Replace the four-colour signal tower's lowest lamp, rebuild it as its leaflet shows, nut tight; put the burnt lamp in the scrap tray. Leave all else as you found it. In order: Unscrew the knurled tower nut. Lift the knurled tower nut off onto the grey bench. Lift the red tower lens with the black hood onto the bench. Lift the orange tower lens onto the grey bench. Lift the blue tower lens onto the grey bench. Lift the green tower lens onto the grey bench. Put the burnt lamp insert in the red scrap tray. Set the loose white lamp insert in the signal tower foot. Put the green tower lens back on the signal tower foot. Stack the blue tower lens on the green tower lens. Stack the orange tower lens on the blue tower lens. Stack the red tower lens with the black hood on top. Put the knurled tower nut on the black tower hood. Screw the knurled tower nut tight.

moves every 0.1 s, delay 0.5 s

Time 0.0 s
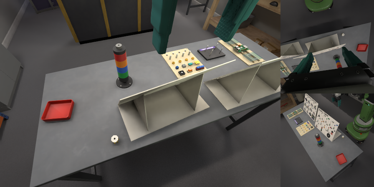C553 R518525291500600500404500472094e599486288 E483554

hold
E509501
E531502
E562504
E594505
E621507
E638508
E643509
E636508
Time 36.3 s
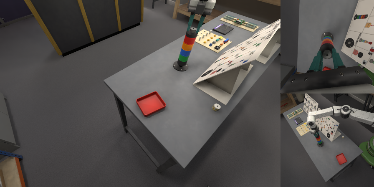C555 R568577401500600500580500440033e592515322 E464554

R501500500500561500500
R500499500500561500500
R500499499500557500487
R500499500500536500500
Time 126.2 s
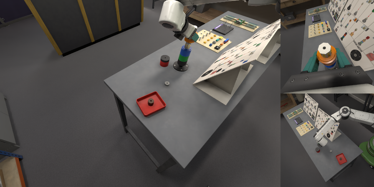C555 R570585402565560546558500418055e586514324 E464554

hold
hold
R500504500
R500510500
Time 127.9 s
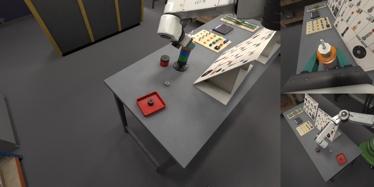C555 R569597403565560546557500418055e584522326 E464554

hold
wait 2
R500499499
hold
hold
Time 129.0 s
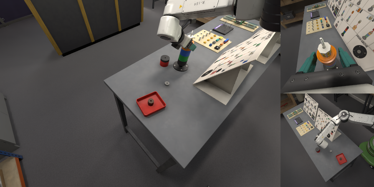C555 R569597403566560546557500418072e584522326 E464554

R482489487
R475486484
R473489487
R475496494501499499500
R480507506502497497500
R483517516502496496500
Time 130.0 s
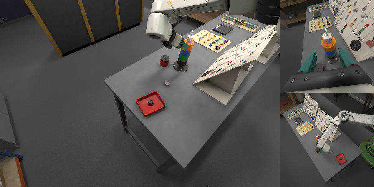C555 R556592397565559548559500419072e579519327 E464554

R481523502502497498500
R488514501501498499500
R495506500501499500500
hold
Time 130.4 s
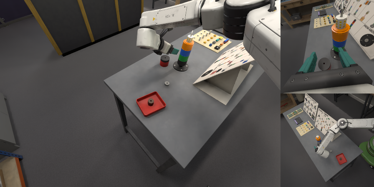C555 R546605403566553553563499422072e566529329 E464554

hold
R500499500
hold
hold
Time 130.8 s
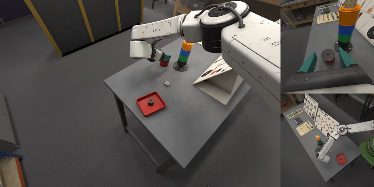C555 R539614404566550556565500424072e555538328 E464554

hold
R501505501
R503511502
R505521504
R506528506
R506529505
R506524504
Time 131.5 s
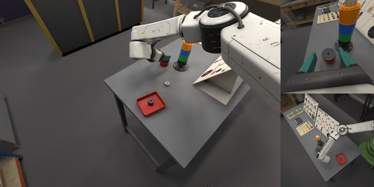C555 R539614404566550557565500424072e555539328 E464554

R504517503
R502512502500500500476
R501506501
hold
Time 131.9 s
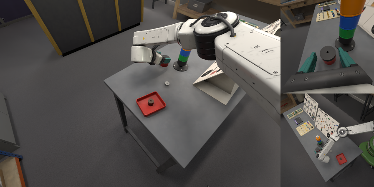C555 R541624406566550556565500424072e551547327 E464554

hold
hold
hold
hold
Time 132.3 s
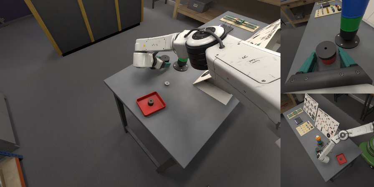C555 R542630408566550556565500424072e549551325 E464554

R500499500500500500492
hold
R501499500
hold
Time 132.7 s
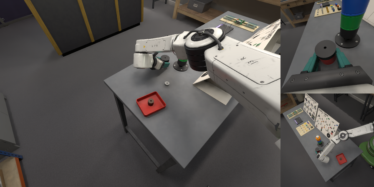C555 R543631408566550556565500424055e549551325 E464554

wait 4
R500493500
R500486500
R500474500
R500463499
R502454499
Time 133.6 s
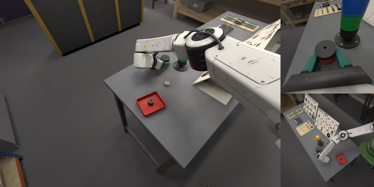C555 R543631408566550556565500424055e549551325 E464554

R505452498
R510449495500502500500
R515447492500503500500
R518445493500503500500
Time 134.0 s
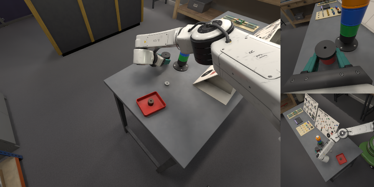C555 R543623408566550557565500424055e552547327 E464554

R519445494500504500500
R518444497500504500500
R516445500500504499500
R517454501
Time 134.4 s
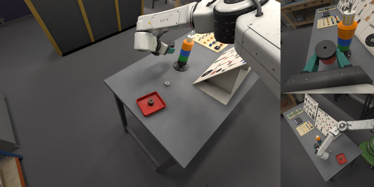C555 R546602406566550556564500424055e561531329 E464554

R521466499500502500500
R527481497500502500500
R529493496500502500500
R524500496
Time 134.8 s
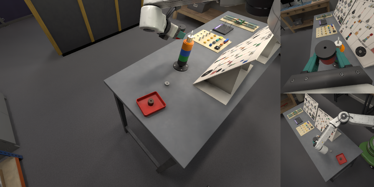C555 R554576404569550552560500420055e573511327 E464554

R517500496500501500500
R509500498
hold
hold
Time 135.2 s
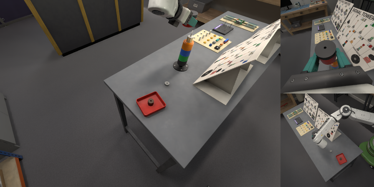C555 R564567403571550550558500419055e581505324 E464554

R499500499
hold
hold
hold
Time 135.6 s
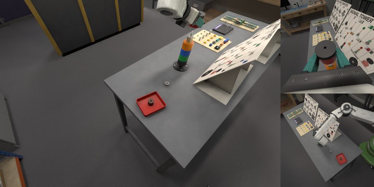C555 R569567402571550550557500418055e584504323 E464554

R500504500
R499511499
R499520499
R500527500
R500527500
R500521500
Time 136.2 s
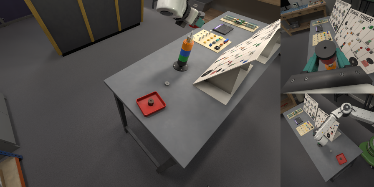C555 R569567402571550550557500418055e584504323 E464554

R500514500
R500510500
R500508499
R500508499
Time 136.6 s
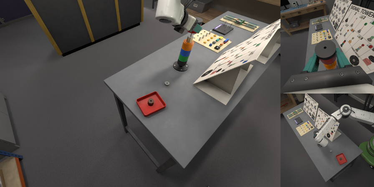C555 R569576402571550549557500418055e583511325 E464554

R500507500
R500506500
hold
hold
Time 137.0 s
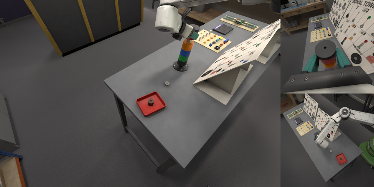C555 R569582402571550550557500418055e582513325 E464554

hold
R500501500
R500502500
R500504500
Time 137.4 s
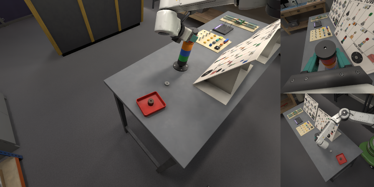C555 R569585402571550550557500418055e582515326 E464554

R500504500
R500504500
R500503500
hold
hold
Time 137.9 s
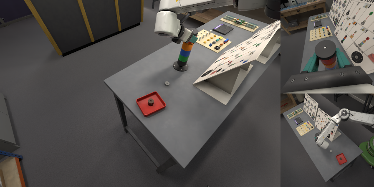C555 R569586402571550550557500418055e582516326 E464554

hold
R500500499500500500517
hold
R500499500
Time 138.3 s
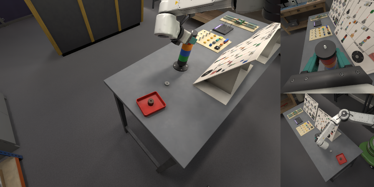C555 R569588402571550550557500418055e582517326 E464554

hold
hold
hold
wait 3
R495497495
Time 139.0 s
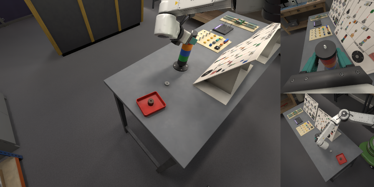C555 R569588402571550550557500418068e582517326 E464554

R487493490
R477487483500499500500
R471486477499496501500
R472495473496490504500
R478506471493483507500
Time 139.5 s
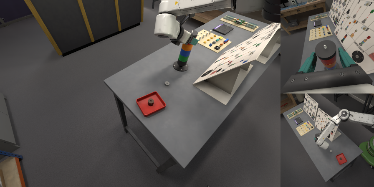C555 R569588402571550549557500418072e581517326 E464554

R485517471490477509500
R489523471488473510500
R491526472487471509500e541494482
R492527472486471508500
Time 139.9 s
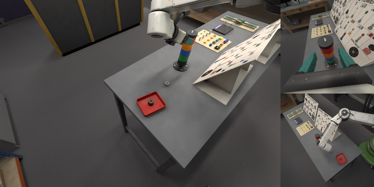C555 R558583394568552552561500421072e580513326 E464554

R491527473484472507500
R490527475482473506470
R490527478480473504500
R490527481479474502500
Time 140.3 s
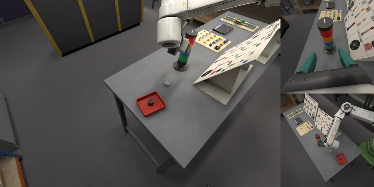C555 R552591382540567562584499446072e593509321 E464554

R490527486478475500500
R490526490477476499500
R490526493476477497500
R491524494477479495500
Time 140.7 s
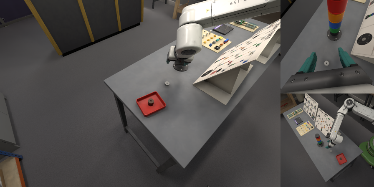C555 R547604370506586551599499489072e608510313 E464554

R492519495482483495500
R495512496488488496500
R498506498494494498500
R500502500498498499500
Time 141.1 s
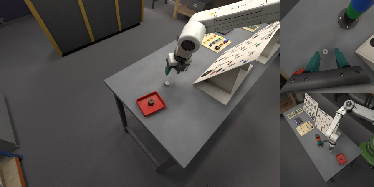C555 R543613365496597524598499521045e608514314 E464554

hold
hold
hold
R500506500
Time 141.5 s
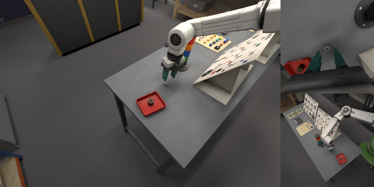C555 R540621363500600500591501542042e600525319 E464554

R500513500
R501522499
R501526499
R500523499
R500515500501500500477
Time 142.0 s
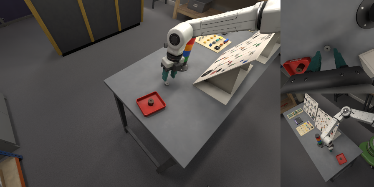C555 R541621363500600500591500542042e600525319 E464554

R500507500
R500502500
hold
hold
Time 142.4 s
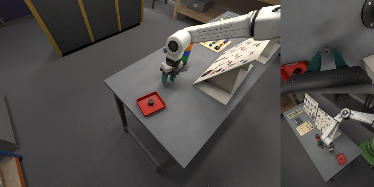C555 R541629363500600499591500542042e599530320 E464554

hold
hold
R501493500
R501484500500500500493
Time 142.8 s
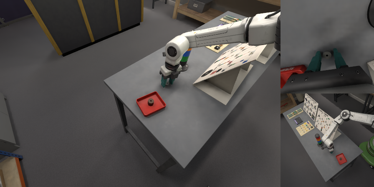C555 R541634363500600500591500542037e598533320 E464554

R500470500500500500504
R499457499
R500445500
R500438500
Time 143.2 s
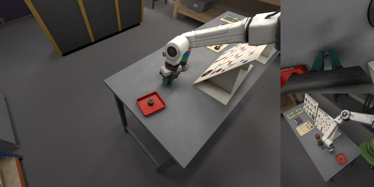C555 R541633363500600500591500542025e598532320 E464554

R500435501499499500500
R501436502499497500500
R503443509499491500500
R506451517500484500500
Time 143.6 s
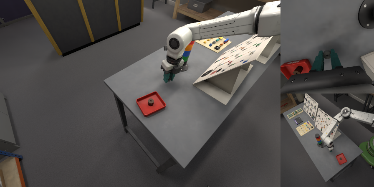C555 R541622363500600501591500542025e600525319 E464554

R509462529500473500500
R513472538500463500500
R516481542500457500500e490519510
R518486541500455500500e489522510
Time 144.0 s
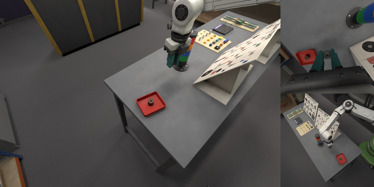C555 R541592364500600500589500545025e603506315 E464554

R521489537500455500500e487514509
R524488533501455499500
R527489529501454499500
R529489525501454500500
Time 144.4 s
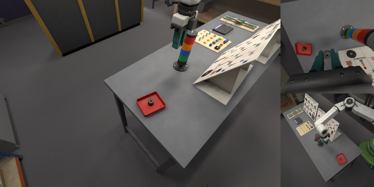C555 R546577377500600500561501579025e600507317 E464554

R530488521501454500500
R526493516501455500500
R518501511500456500500
R509510506500456499500
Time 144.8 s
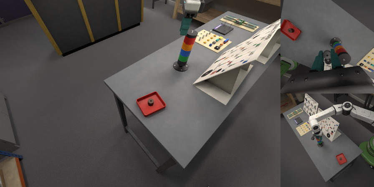C555 R554572391500600499508501600025e596511320 E464554

R503515502500457499500
R500514500500466500500
R500509500500478500500
R500504500500488500500
